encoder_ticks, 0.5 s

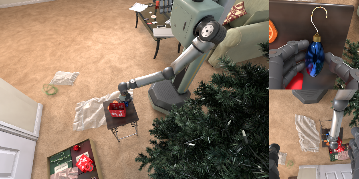R joints 170 -2 -112 85 -84 81 74, 334 45 1293, 0 0 -100, 0 100 0, 126, tips 0 -75 145, 23 74 147, 0 74 147, -23 74 147. L joints 30 -2 -4 58 8 -89 -4, 629 203 612, -1 0 -100, -100 2 1, 33, tips 0 27 144, 23 -18 146, 0 -23 146, -23 -21 146. Torso joints 658. Camera 682 735 1578, -14 -55 -82, -95 30 -3
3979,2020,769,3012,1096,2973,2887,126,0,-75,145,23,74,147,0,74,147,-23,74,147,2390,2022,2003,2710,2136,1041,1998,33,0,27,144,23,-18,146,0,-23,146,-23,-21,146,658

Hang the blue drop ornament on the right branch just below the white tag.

3979,2020,769,3013,1096,2973,2887,126,0,-75,145,23,74,147,0,74,147,-23,74,147,2314,2021,2010,2978,2176,970,2028,18,0,18,143,23,-14,145,0,-19,145,-23,-16,145,658
